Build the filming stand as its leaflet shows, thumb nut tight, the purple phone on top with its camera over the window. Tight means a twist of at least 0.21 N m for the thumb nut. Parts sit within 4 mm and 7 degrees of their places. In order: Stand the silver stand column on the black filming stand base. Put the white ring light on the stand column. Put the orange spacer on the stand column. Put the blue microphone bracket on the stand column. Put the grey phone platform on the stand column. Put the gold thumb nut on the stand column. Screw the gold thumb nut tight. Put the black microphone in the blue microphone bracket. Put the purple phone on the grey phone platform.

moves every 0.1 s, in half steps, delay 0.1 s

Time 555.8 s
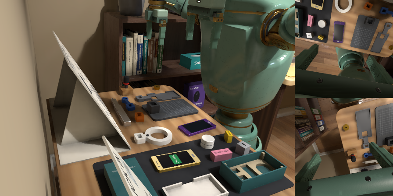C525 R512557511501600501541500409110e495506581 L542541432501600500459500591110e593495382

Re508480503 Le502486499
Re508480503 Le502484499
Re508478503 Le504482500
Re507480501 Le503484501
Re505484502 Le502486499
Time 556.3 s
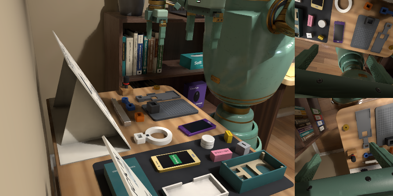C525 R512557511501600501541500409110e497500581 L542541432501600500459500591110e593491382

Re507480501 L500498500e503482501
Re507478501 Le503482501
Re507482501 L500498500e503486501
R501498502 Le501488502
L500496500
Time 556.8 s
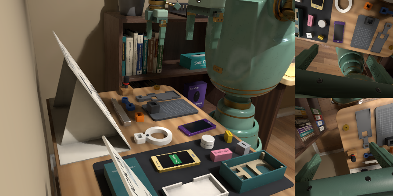C525 R512557511501600501541500409110e498495581 L542541432501600500459500591110e594487383

hold
hold
L501498502
hold
hold
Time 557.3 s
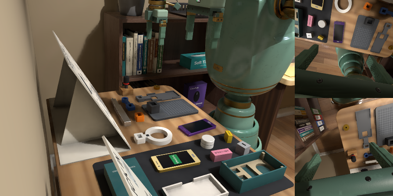C525 R512557511501600500541500409110e498495582 L542541432501600500459500591110e594486383

hold
R498496496500510500500
R496494491500520500500
R493492488500532500500
R491492484500542500500
R488490481500550500500
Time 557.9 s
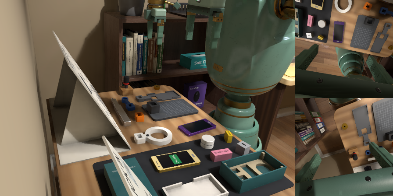C525 R510555509501600501524500403110e498496579 L542541432501600500459500591110e594486383

R486490478501556502500
R485488476501560502500
R485488476498560501500
R486488478498560501500
R485488476500560500500
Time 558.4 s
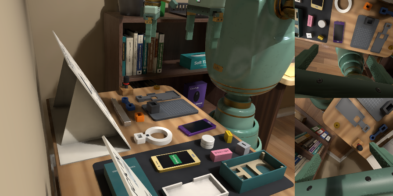C525 R506553503501600500471501404110e497496574 L542541432501600500459500591110e594486383

R485490476500560500500
R485490476498558501500
R484488479498558501500
R486488478500558500500
R487490480501554502500
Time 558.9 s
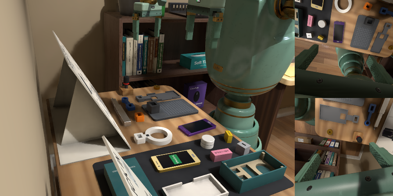C525 R502550497501600500425501434110e496497568 L542541432501600500459500591110e594486383

R488492481501546502500
R492492486500536500500
R496494491500526500500
R498496495498514501500
hold
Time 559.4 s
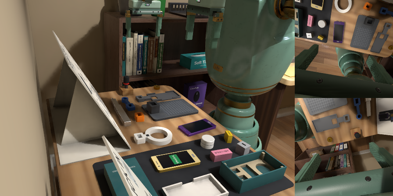C525 R500548493501600501407501464110e496497564 L542541432501600500459500591110e594486383

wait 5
R501498502
hold
hold
hold
B501504500
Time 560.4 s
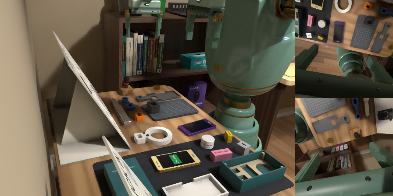C525 R499548492500600500407500464110e496498565 L542541432501600500459500591110e594486383

B502515502
B505529503
B507541504
B508548505
B508549506
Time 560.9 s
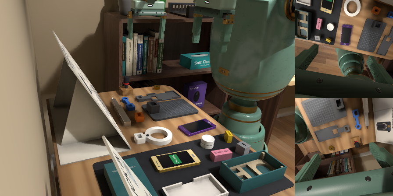C525 R504548475501600500407501463110e499498547 L547541415501600500458500591110e600486366

B507543505
B505531503
R501500506500500500500 B503516502
hold
hold
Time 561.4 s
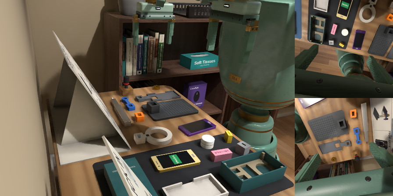C525 R508548460500600501408501462110e502497532 L552541401500600500457500590110e605486353

L501498502
hold
hold
hold
R495512498495500498496
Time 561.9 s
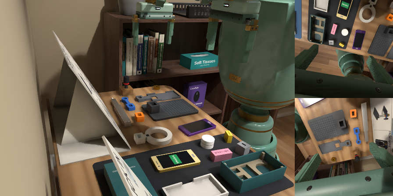C525 R508548460500600500408501462110e502497532 L552541401501600500457500590110e605486353

R489526490489500496486
R479546483479500492500
R471564478471500489488
R463578475466500487500
R461584471463500486488
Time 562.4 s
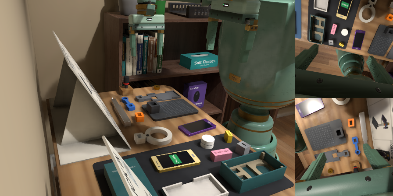C525 R502562456509598481408501462084e502512538 L552541401500600500457500590110e605486353

R460584469463502486500
R458584468461502486488
R458584468461500486500
R459584470461500486490
R464578472464500487500
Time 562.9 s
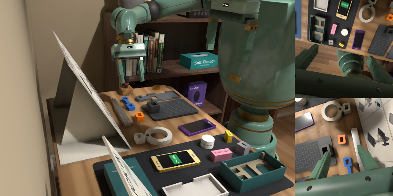C525 R491584447522584450408501462050e507534541 L552541401500600500457500590110e605486353

R467568475467502488496
R474550481474502492500
R482534488482502495500
R491516495
hold
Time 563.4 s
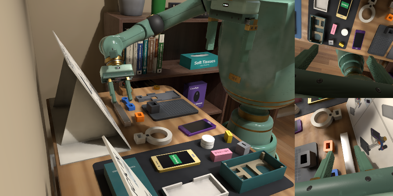C525 R484596443527570435407501462046e511544537 L552541401500600500457500590110e605486353

R502500499
hold
hold
hold
R500514500
R499528498
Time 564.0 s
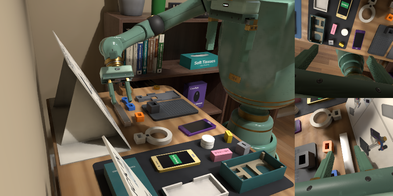C525 R485596442527571434407500463046e511545536 L552541401501600500457500590110e605486353

R500538496498500501500
R500540496
R501538497
R502530499
R500518500
